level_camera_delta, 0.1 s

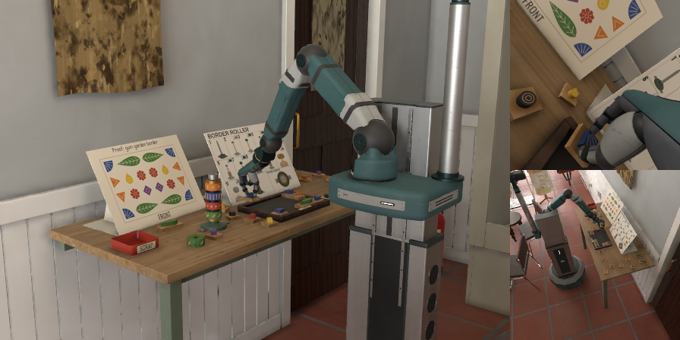R -16 600 2227, 12 98 16, -77 0 64, 10, tips 15 29 124, 15 63 126, 7 44 69. Base. Camera 674, 0 23 97, 100 0 0

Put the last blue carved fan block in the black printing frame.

R500500500500500500490t500505499i500495499m500500500 B506500500
